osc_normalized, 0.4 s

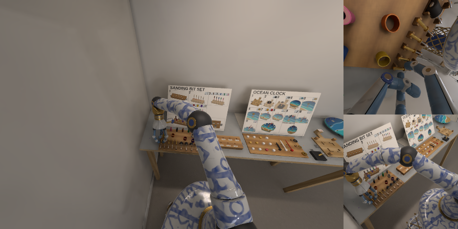R 363 386 878, -45 -25 -86, -85 -18 50, 26, tips 0 29 102, 15 9 147, -15 9 147. Base. Camera 15 180 1541, 64 25 -72, 36 -93 0

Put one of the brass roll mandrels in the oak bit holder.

[-0.001, 0.002, -0.027, 0.000, 0.000, 0.000, 0.64, 0.000, 0.000, 0.000, 0.000, 0.000, 0.000, 0.000, 0.000, 0.000, 0.000, 0.000, 0.000]
